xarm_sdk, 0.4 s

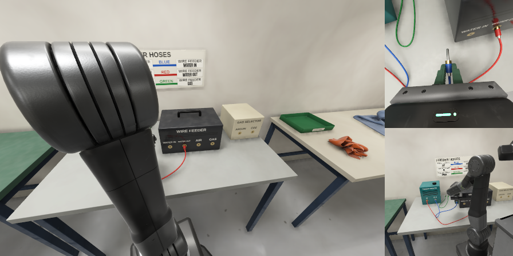R 459 -19 138, 36 -17 -92, -43 -90 0, 15. Base. Camera -88 -35 600, 77 -32 -55, -39 -92 0
arm.set_servo_cartesian([459.3, -19.1, 137.7, -179.9, -23.5, -25.6])
arm.set_gripper_position(112)
base.move(0.0, 0.0, 0.0)

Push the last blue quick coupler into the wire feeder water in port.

arm.set_servo_cartesian([454.5, -36.4, 115.7, -180.3, -23.5, -17.7])
arm.set_gripper_position(0)
base.move(0.1, -0.1, 0.0)
